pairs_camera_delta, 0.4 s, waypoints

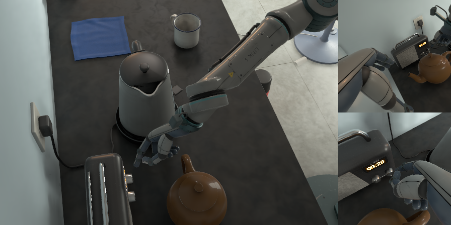R -22 136 917, -6 98 21, -75 -18 64, 0, tips 33 78 94, 29 110 116, 5 29 74, -8 26 69, -19 28 64. L 220 228 689, -28 32 91, 96 9 26, 93, tips 15 10 122, 21 -103 119, 4 -105 123, -13 -106 119, -28 -102 98. Camera 935, 0 -58 -82

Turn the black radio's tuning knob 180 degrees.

R: position x=+64 y=-68 z=-52 thumb thumb_x=+0 thumb_y=+0 thumb_z=+0 index index_x=+0 index_y=-1 index_z=+0 middle middle_x=+0 middle_y=+0 middle_z=+1 ring ring_x=+0 ring_y=+0 ring_z=+0 little little_x=+1 little_y=+0 little_z=+0 | L: position x=+0 y=+0 z=+0
